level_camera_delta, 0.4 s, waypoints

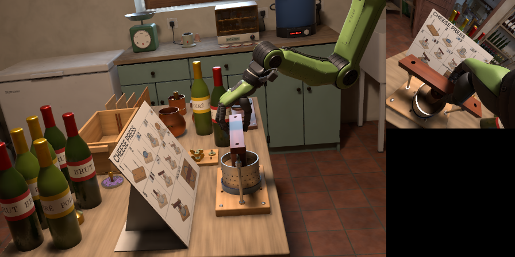R 67 444 1080, -2 100 -2, -100 -2 1, 32, tips 14 21 124, 21 68 125, 4 67 125, -13 67 122. Base. Camera 1408, -5 37 93, 99 12 0

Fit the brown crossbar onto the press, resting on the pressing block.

R501508500500500500485t502533489i500483495m500490496r501495499 B500500500
